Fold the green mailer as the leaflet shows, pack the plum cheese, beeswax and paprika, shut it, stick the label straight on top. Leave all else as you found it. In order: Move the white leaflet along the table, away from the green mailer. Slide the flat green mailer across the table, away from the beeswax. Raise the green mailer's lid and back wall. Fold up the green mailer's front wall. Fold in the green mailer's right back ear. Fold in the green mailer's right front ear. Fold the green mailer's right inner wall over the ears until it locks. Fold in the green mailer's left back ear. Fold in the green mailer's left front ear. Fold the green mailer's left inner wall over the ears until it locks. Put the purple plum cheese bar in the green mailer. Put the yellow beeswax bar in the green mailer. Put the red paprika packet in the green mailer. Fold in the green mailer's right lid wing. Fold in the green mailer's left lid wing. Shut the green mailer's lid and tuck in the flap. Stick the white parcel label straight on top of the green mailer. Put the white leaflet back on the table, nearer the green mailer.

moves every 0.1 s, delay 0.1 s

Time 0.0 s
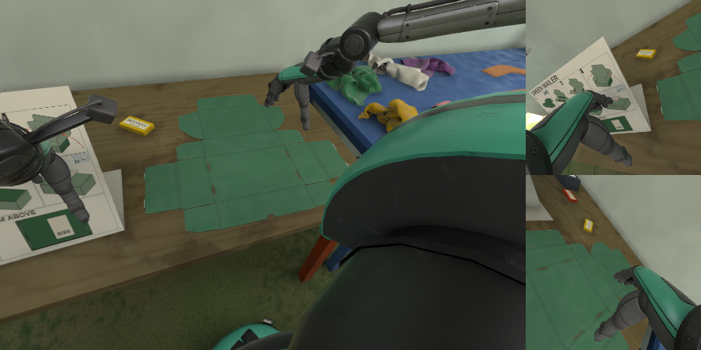C549 R526585367500600500430500572096t515488623i521606624m504606625r487607622l472604602e600502298 L432589307500600500570500429096t515512623i521394624m504394625r487393622l472396602e404560219 E455544

hold
E509498
E533494
E566489
E599483
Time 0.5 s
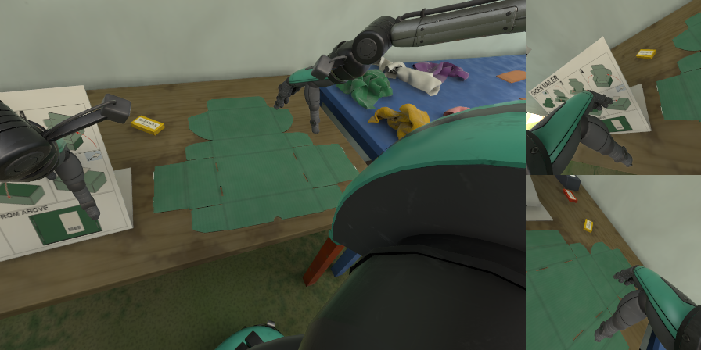C549 R536585365500600500435500576096t515488623i521606624m504606625r487607622l472604602e605502291 L438589312500600500565500424096t515512623i521394624m504394625r487393622l472396602e403560226 E459543

E623479
E634477
E630478
E612481
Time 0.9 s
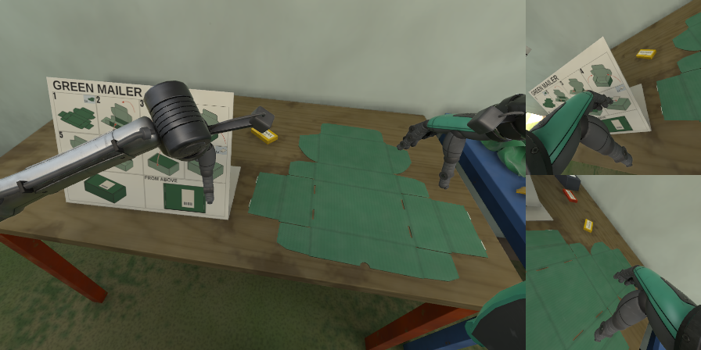C546 R598586332500600500480500598096t515488623i521606624m504606625r487607622l472604602e623503234 L486590332500600500520500402096t515512623i521394624m504394625r487393622l472396602e415562274 E488538

E580487
hold
hold
hold
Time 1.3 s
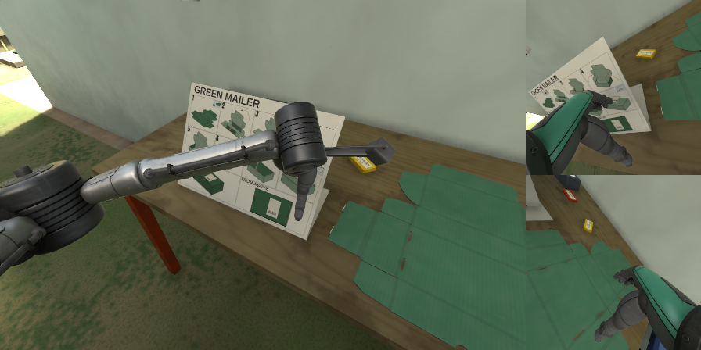C543 R627588295500600500513500599096t515488623i521606624m504606625r487607622l472604602e618505194 L521591332500600500487500401096t515512623i521394624m504394625r487393622l472396602e435563300 E507535

hold
hold
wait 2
L497480507499502500500t500495501i500505501m500505500r500505500l500503502
L495461515499505500500t500490501i500510501m500511500r500511500l500508504
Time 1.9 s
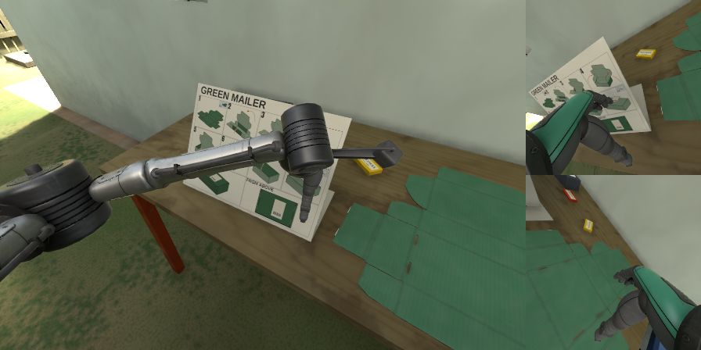C543 R628588293500600500515500599096t515488623i521606624m504606625r487607622l472604602e618505193 L523591331500600500486500401096t515512623i521394624m504394625r487393622l472396602e436563301 E508535

L493452520499506500500t500489501i500512501m500512500r500512500l500509505
L492454521499507501500t500487500i500512500m500512500r500512500l501508504
L492457524499507501500t500488500i500511500m500512500r500512500l501506503
L492462526498507500500t500488500i500511500m500512500r500512500l500509502e500478504
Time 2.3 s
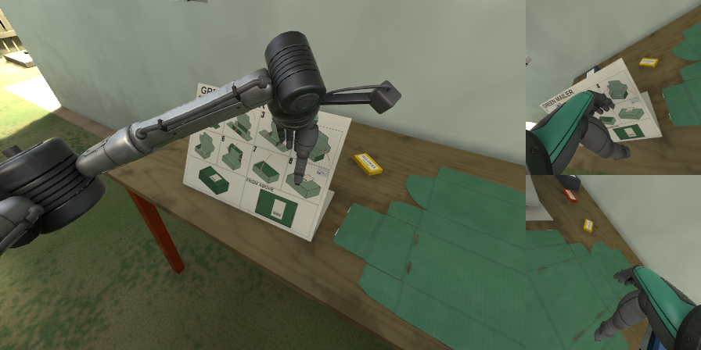C543 R628588293500600500515500599096t515488623i521606624m504606625r487607622l472604602e618505193 L520574339499600499478498402077t515499624i521408626m504407625r488406622l472405607e435555303 E508535

L491470528498506500500t500496500i500501500m500501500r500506500l500508501
L489477530499506500500t500485499i500506500m500503500r500505500l500507500
L489486532499507500500t500497500i500504500m500504500r500503500
L489492534499507501500t500498500m500505500l500503500
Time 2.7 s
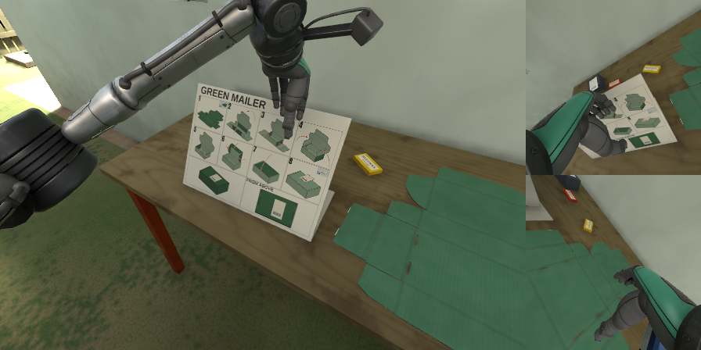C543 R628588293500600500515500599096t515488623i521606624m504606625r487607622l472604602e618505193 L516561351498600496468496405058t515488624i521416626m504415625r488417622l473415609e436547305 E508535

L489497536499506501500t500498500i500502500m500501500
L489499538499506500500t500501500m500502500
L488499541500506500500
L487499544500506500500
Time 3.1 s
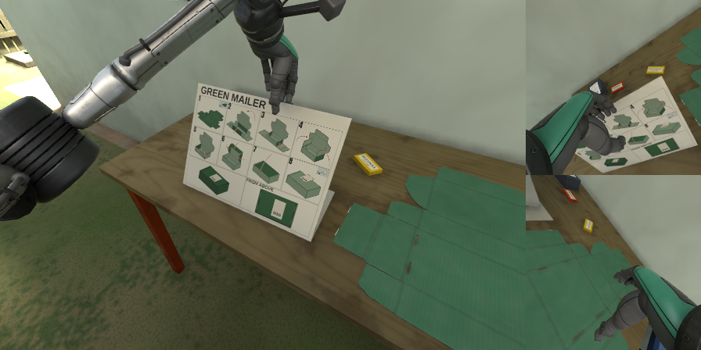C543 R628588293500600500515500599096t515488623i521606624m504606625r487607622l472604602e618505193 L512558366497600493459493409048t515483624i521421626m504419625r488420622l473418609e438544305 E508535

L487499546499506500500
L488499544499506500500
L493500528
L497500510
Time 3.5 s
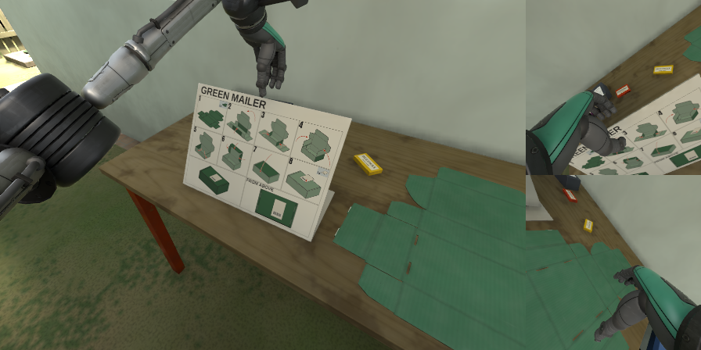C543 R628588293500600500515500599096t515488623i521606624m504606625r487607622l472604602e618505193 L506558385496600491451490413049t515485624i521421626m504421625r488420622l473418609e448538306 E508535

hold
hold
hold
hold
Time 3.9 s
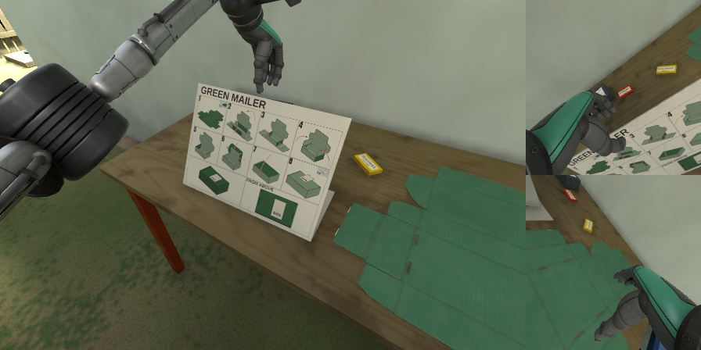C543 R628588293500600500515500599096t515488623i521606624m504606625r487607622l472604602e618505193 L506558387496600492450491414049t515485624i521421626m504421625r488420622l473418609e450537306 E508535

L499506498501500501500
L498512496
L497516495
L497516496
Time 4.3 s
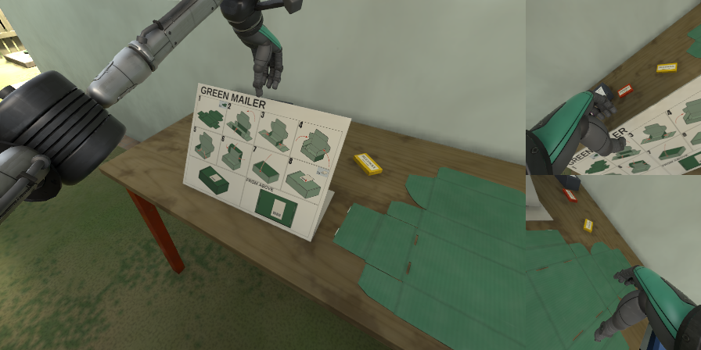C543 R628588293500600500515500599096t515488623i521606624m504606625r487607622l472604602e618505193 L505561386495600493450491414049t515485624i521421626m504421625r488420622l473418609e447539306 E508535

L498517496e489509499
L498518496
L498519496
L498519497
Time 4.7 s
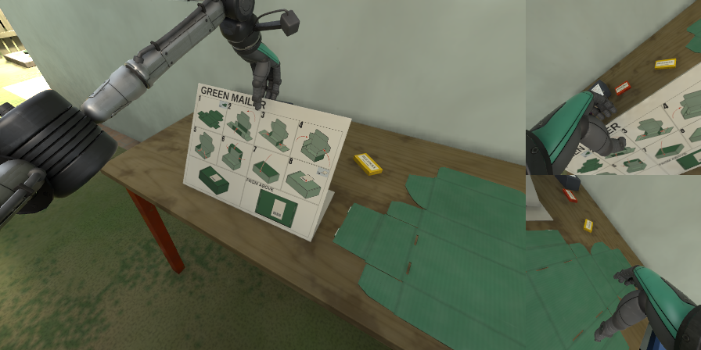C543 R628588293500600500515500599096t515488623i521606624m504606625r487607622l472604602e618505193 L504568385495600493450492414049t515485624i521421626m504421625r488420622l473418609e443544306 E508535

L499512498
hold
hold
hold
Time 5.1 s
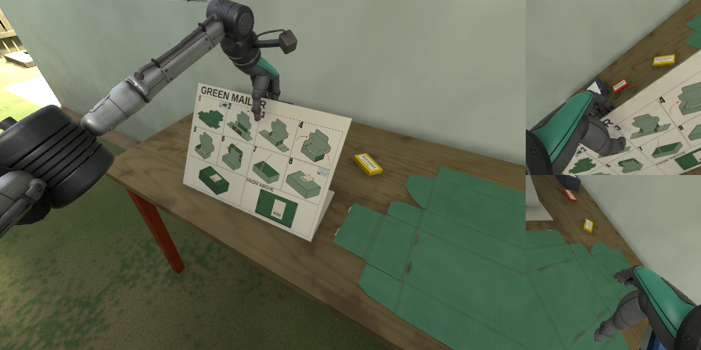C543 R628588293500600500515500599096t515488623i521606624m504606625r487607622l472604602e618505193 L504573384495600493450491414049t515485624i521421626m504421625r488420622l473418609e441547305 E508535

hold
Lt500498500i500503500m500503500r500503500l500504500
Lt500495500i500505500m500505500r500505500l500506500
Li500506500m500505500r500505500l500506500
Lt500496500i500506500m500505500r500505500l500506500
Lt500496500i500506500m500505500r500505500l500506500
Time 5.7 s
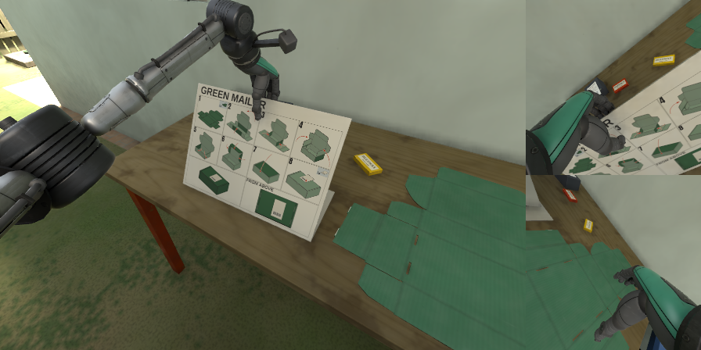C543 R628588293500600500515500599096t515488623i521606624m504606625r487607622l472604602e618505193 L504573384495600493450491414041t515482624i521425626m504425625r488424622l473424609e441547305 E508535

Li500506500m500505500r500505500l500506500
Lt500496500i500506500m500505500r500505500l500505500
Lt500496500i500506500m500505500r500505500l500505500
Lt500496500i500506500m500505500r500505500l500505500
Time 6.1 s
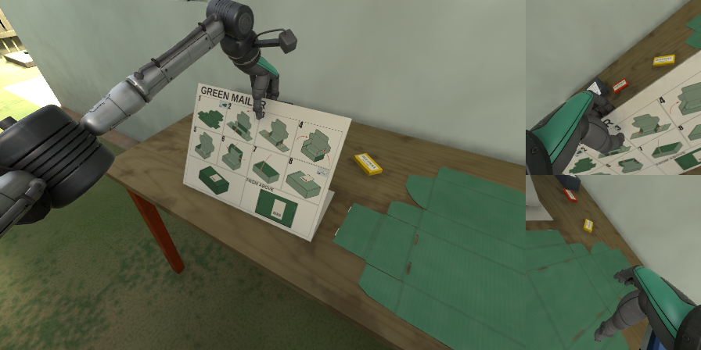C543 R628588293500600500515500599096t515488623i521606624m504606625r487607622l472604602e618505193 L504573384495600493450491414031t515478624i521433626m504431625r488430622l472431609e441547305 E508535

Lt500496500i500506500m500505500r500505500l500505500
Lt500495500i500506500m500505500r500505500l500504500
Lt500495500i500506500m500505500r500505500l500504500
Lt500495500i500507500m500505500r500505500l500504500
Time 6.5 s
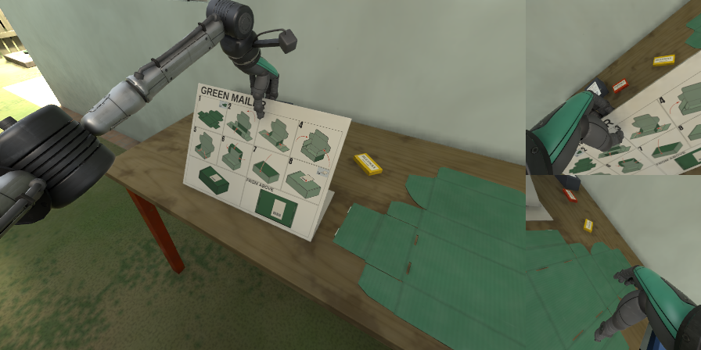C543 R628588293500600500515500599096t515488623i521606624m504606625r487607622l472604602e618505193 L504573384495600493450491414019t515473624i521440626m504438625r488436622l472437609e441547305 E508535

Lt500495500i500507500m500505500r500505500l500504500
Lt499495500i500506499m500505500r500505500l500504500
Lt499495500i500502499m500506500r500505500l500505500
Lt500500499m500506500r500505500l500505500
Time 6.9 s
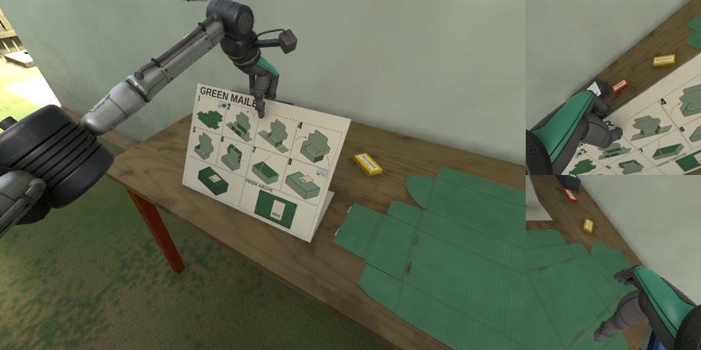C543 R628588293500600500515500599096t515488623i521606624m504606625r487607622l472604602e618505193 L504573384495600493450491414008t515468625i521447626m504444626r488443622l472442609e441547305 E508535

Lt501493498i500505499m500501499r500509500l500506500
Lt502483494i499511496m500502497l501502500
Lt503473489i498516493m500503496l502503499
Lt503470487i498516493m500504497r501505498
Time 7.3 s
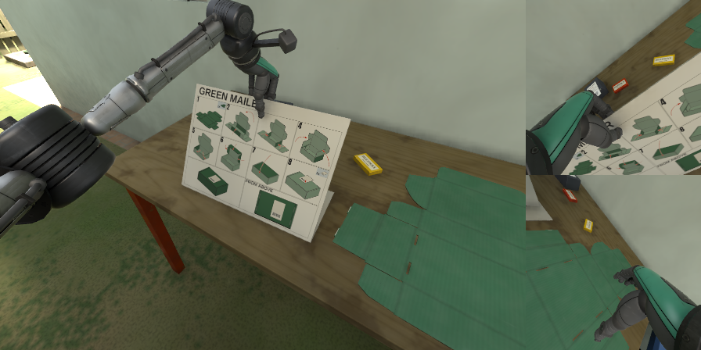C543 R628588293500600500515500599096t515488623i521606624m504606625r487607622l472604602e618505193 L504573384495600493450491414003t515467624i521449626m504448624r487451622l471446610e441547305 E508535

Lt503471488i498512495m500503499r501506497l500502499
hold
Li497513494
hold
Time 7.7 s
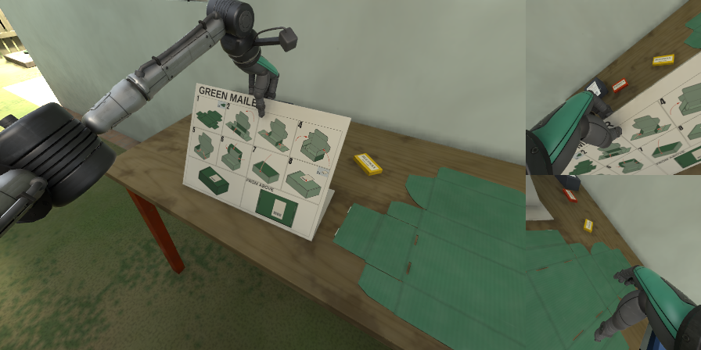C543 R628588293500600500515500599096t515488623i521606624m504606625r487607622l472604602e618505193 L504573384495600492450490414000t515466624i520451625m504450623r487451622l471446609e442547305 E508535

hold
hold
hold
hold
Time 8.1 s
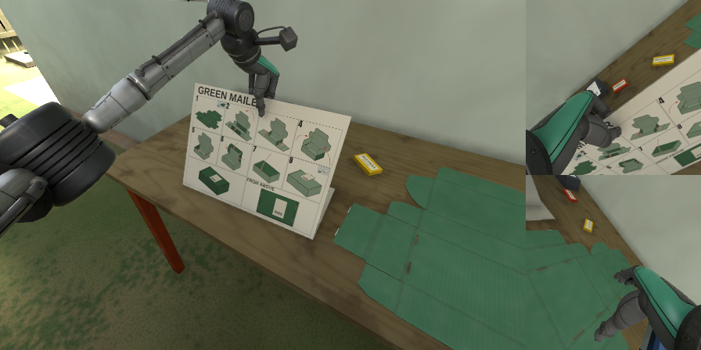C543 R628588293500600500515500599096t515488623i521606624m504606625r487607622l472604602e618505193 L504573384495600492450490414000t514465624i518451625m504450623r487451622l471446609e442547305 E508535

hold
hold
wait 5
L499497500
L499491500i501514494l500501500
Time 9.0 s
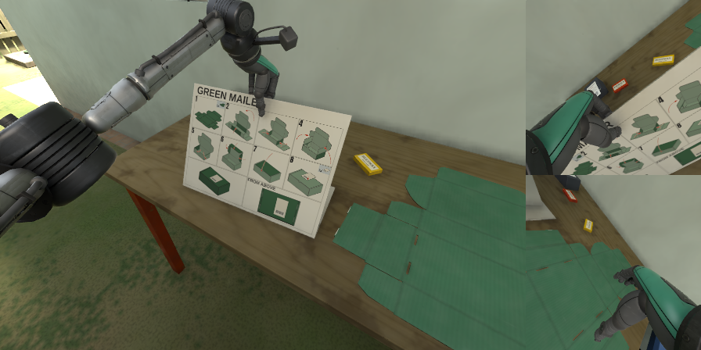C543 R628588293500600500515500599096t515488623i521606624m504606625r487607622l472604602e618505193 L504572384495600492450490414000t515465624i518451625m504450623r487452622l471446609e442547305 E508535

L500487501
L500485501
L500484500t502474489i498513494m500503498r502506497l502501500
L500484499
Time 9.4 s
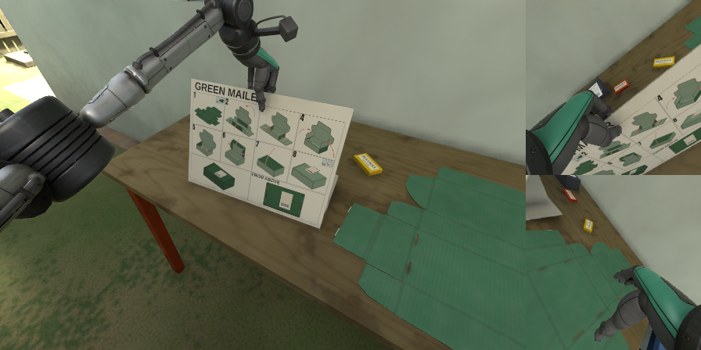C543 R628588293500600500515500599096t515488623i521606624m504606625r487607622l472604602e618505193 L504568384495600492450491414000t516464624i522451625m504450623r487452622l471447609e442545305 E508535

L500490499t502476489i499515493
L500495500t502475489i502519491m501505498r500503498
hold
Lt498474488i496517492m501503499r500499500
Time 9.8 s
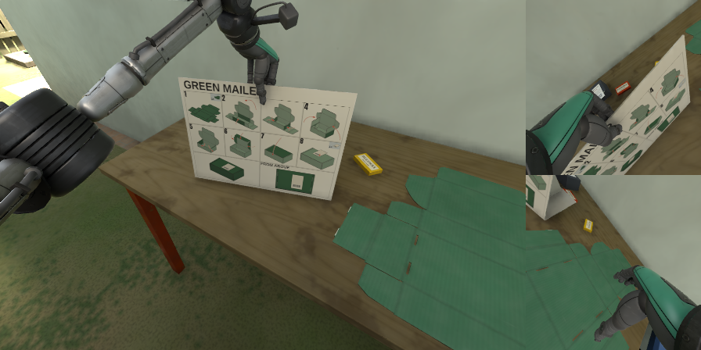C543 R628588293500600500515500599096t515488623i521606624m504606625r487607622l472604602e618505193 L504565384495600493450491414000t519462624i523449626m504452622r488456620l473448609e443543306 E508535

Lt498474489i497516493m500504498r501503499
B502505500
B506514500
Lt498475489i498519492 B511525500
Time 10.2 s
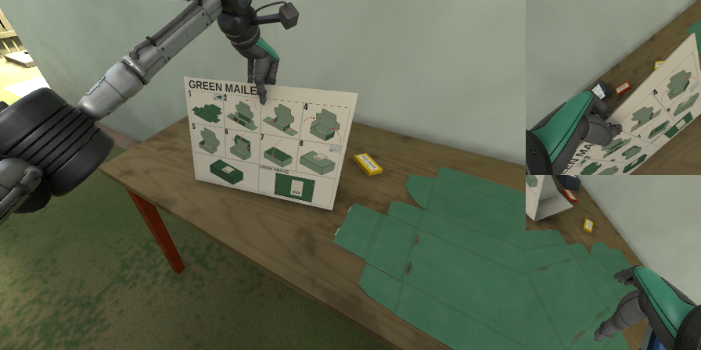C543 R628588293500600500515500599096t515488623i521606624m504606625r487607622l472604602e617505193 L504564384495600493450491414000t518462624i521449626m504451623r488453621l473448609e442543306 E508535

B516535500
B519544500
B522551500
B524556500
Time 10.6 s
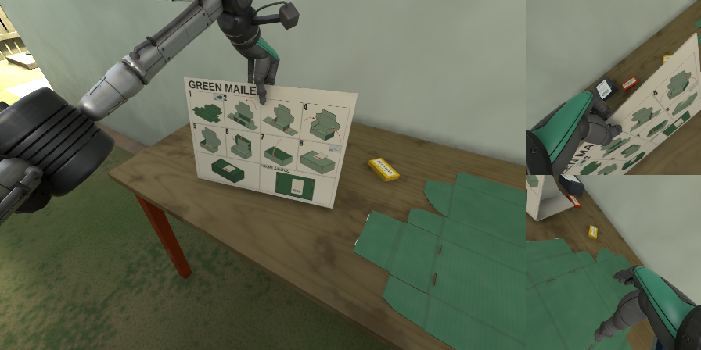C543 R628588293500600500515500599096t515488623i521606624m504606625r487607622l472604602e617505193 L504564384495600493450491414000t517463624i520450625m504451623r488454621l473448609e442543306 E508535

B526560500
Lt498474488i499518492 B527562500
R499499500 B527562500
B526560500
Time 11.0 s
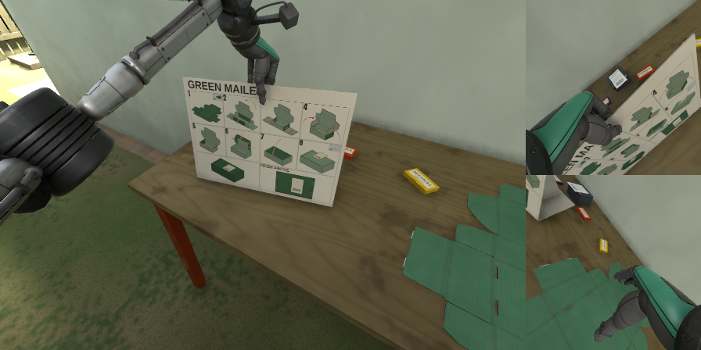C543 R628588293500600500515500599096t515488623i521606624m504606625r487607622l472604602e618505193 L504564384495600493450491414000t517463624i520450625m504451623r488454621l473448609e443543306 E508535

Lt497474488i497516493 B525556500
B523551500
B519544500
Li495513494m501504498 B515536501
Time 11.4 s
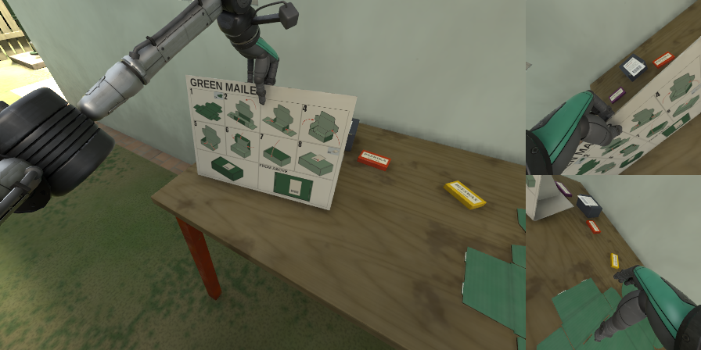C543 R628588293500600500515500599096t515488623i521606624m504606625r487607622l472604602e618505192 L504565384495600493450491414000t517464624i524451625m504451623r488453621l473448609e444543305 E508535

B511527501
B507516500
Li494510495 B503506499
hold
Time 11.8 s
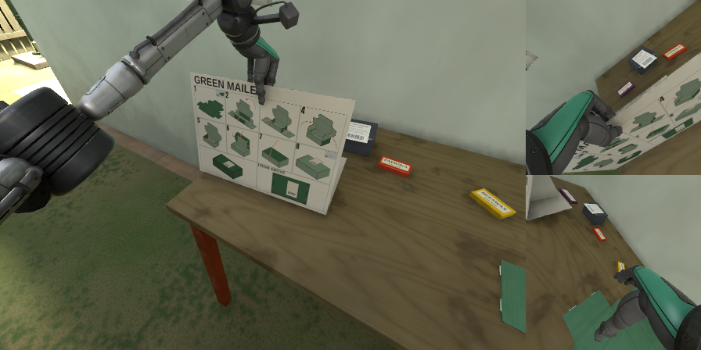C543 R628587293500600499515500599096t515488623i521606624m504606625r487607622l472604602e619505192 L504565384496600493450491414000t516465625i526453625m505452623r488453622l473448609e444543305 E508535

hold
Li497516493m500505497
Li497519492
hold
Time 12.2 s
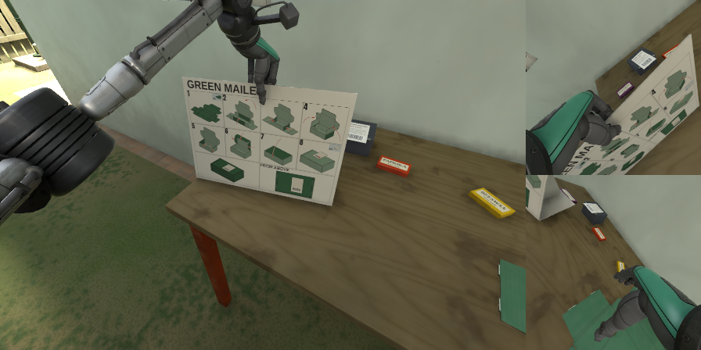C543 R628588293500600500515500599096t515488623i521606624m504606625r487607622l472604602e617505193 L504564384495600493450491414000t516462624i521448626m505451623r488454621l473448609e442543306 E508535

hold
Li497516493
hold
hold
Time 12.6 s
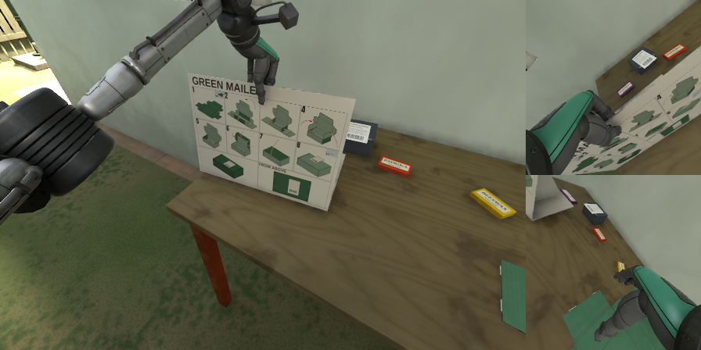C543 R628588293500600500515500599096t515488623i521606624m504606625r487607622l472604602e618505193 L504565384495600493450491414000t515463624i522451625m505451623r487453622l473448609e443543306 E508535

L499498499
L498494497500498500500
L496490494500496500500
L495489492500494500500
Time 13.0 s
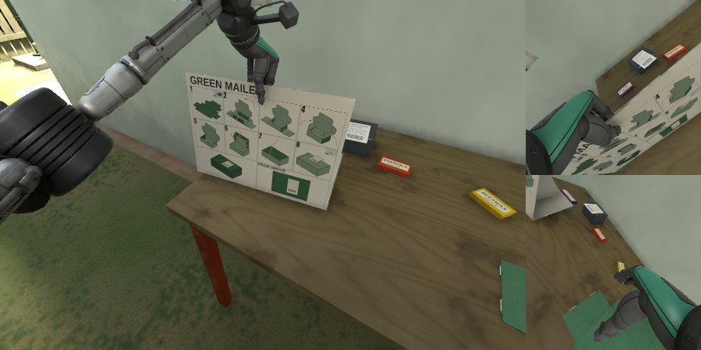C543 R628588293500600500515500599096t515488623i521606624m504606625r487607622l472604602e618505193 L503564384495600493451491413000t514463624i520451625m505451623r487453622l473448609e443543306 E508535

L493492491500492500500
L489494489500487500500
L486496487500483500500
L484497485500480500500
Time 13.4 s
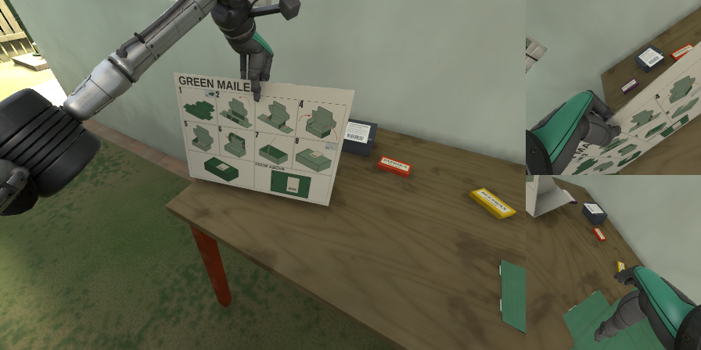C543 R628588293500600500515500599096t515488623i521606624m504606625r487607622l472604602e618505193 L500561380497600492463492408000t514463624i520451625m505451623r487453622l473448609e438543305 E508535

L483497485499477500500
L484497487499476500500
L486498491500476500500
L489499496500477501500
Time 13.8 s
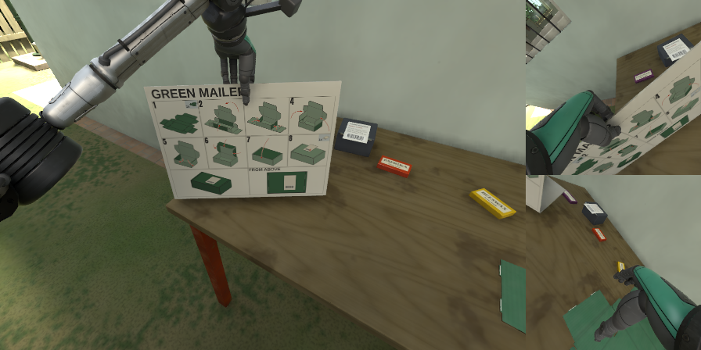C543 R628588293500600500515500599096t515488623i521606624m504606625r487607622l472604602e618505193 L494560374500600492494492401000t514463624i520451625m505451623r488453622l473448609e432545304 E508535

L492499501499477501500
L495498505499477500500e512492503
L496499507500476500500t501474488i499517492e515491503
L496500509500476501500
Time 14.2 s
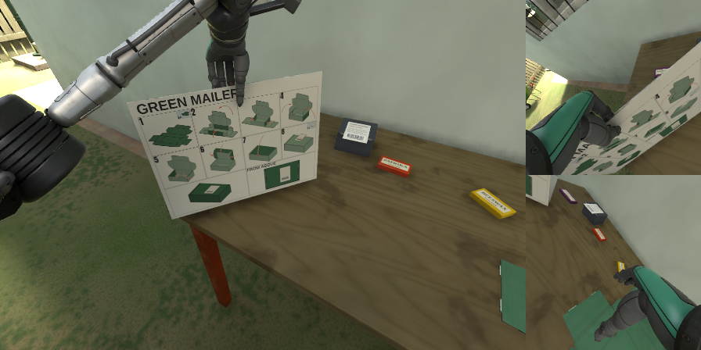C543 R628588293500600500515500599096t515488623i521606624m504606625r487607622l472604602e618505193 L490560374503600491528491404000t514463624i520451625m505451623r488453622l473448609e434543304 E508535

L497500510500476501500
L497502511500477501500i498515493
L497502512501480501500
L496502512501484500500
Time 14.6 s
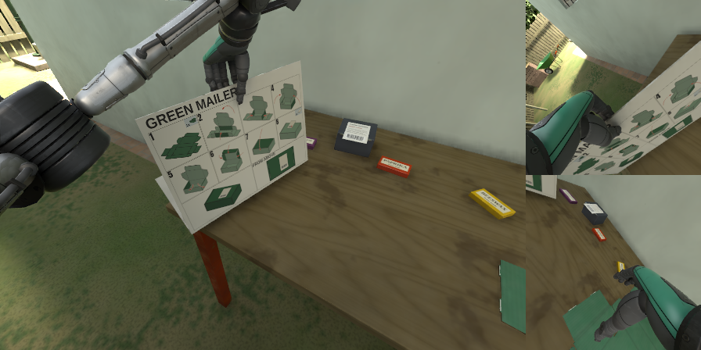C543 R628588293500600500515500599096t515488623i521606624m504606625r487607622l472604602e618505193 L488561379505600493560491420000t515463624i521451625m505451623r487453622l473448609e444541306 E508535

L494502511500488500500i500518492m500506497
L491504510t501475489i500520491r500501499
L489507510499498499500
L486509510i498519492
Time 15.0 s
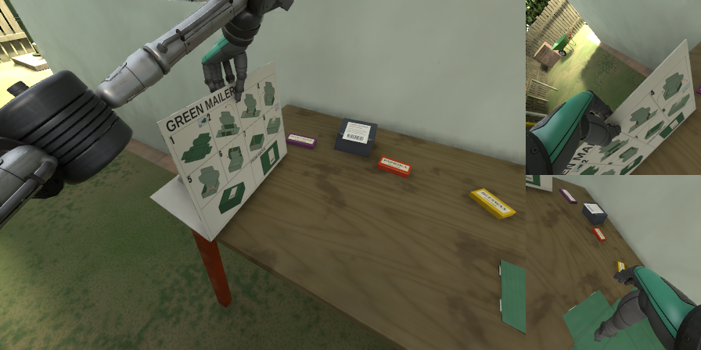C543 R628588293500600500515500599096t515488623i521606624m504606625r487607622l472604602e618505193 L486563384506600494573491432000t515463624i521449626m504451623r488454621l473448609e450538306 E508535

L484509510i497516493
L481508511500500499500
L480506513499499499500t500473488i497513494
L481506513
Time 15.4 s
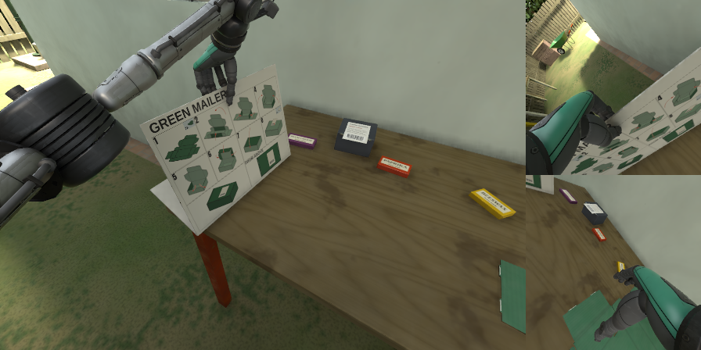C543 R628588293500600500515500599096t515488623i521606624m504606625r487607622l472604602e618505193 L480567389508599493573489433000t515464624i524452625m504452623r487452622l473448609e449539306 E508535

L483507512500499500500
L484507511501499500500t502472488i501517492
L485507509
L486507509501499501500
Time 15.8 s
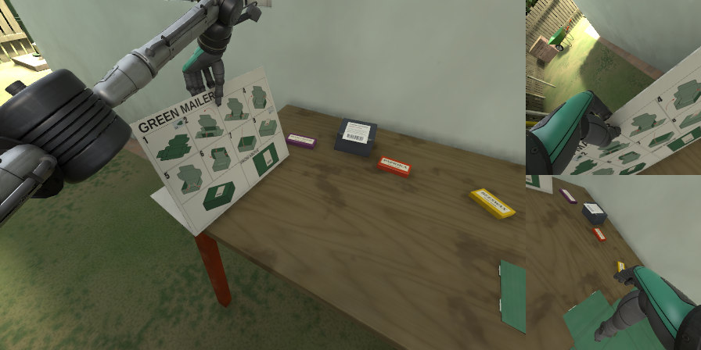C543 R628588293500600500515500599096t515488623i521606624m504606625r487607622l472604602e618505193 L472570394510599491574487434000t513464624i518451625m504451623r487452622l473448609e450538306 E508535

L488507508i498514493m501506496r501504498
L494504504
L498502501i497513494
Li495512495
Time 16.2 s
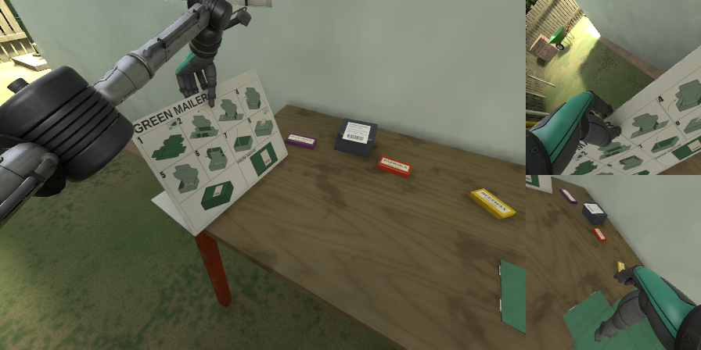C543 R628588293500600500515500599096t515488623i521606624m504606625r487607622l472604602e618505193 L467572397510599491575487435000t515464624i524451625m505451623r487451622l473447609e451537306 E508535

hold
L500500500500500500500t502473488i496514494
Li499518492
hold
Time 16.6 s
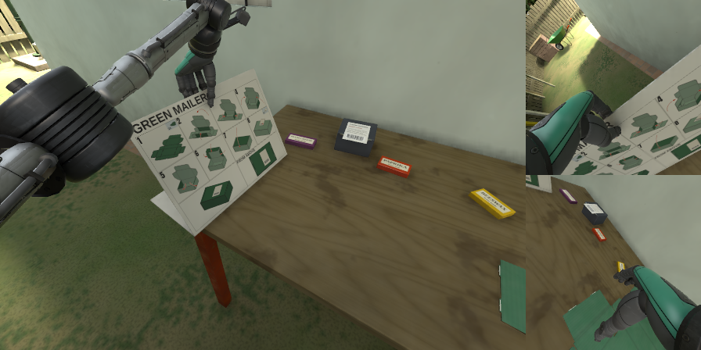C543 R628588293500600500515500599096t515488623i521606624m504606625r487607622l472604602e618505193 L467572397511599491575486435000t514464624i519450626m505451623r487451622l473447609e451537306 E508535

hold
Li498516493
Lt502474489i498515493
Lt501487496i498507497m500503498r501502499
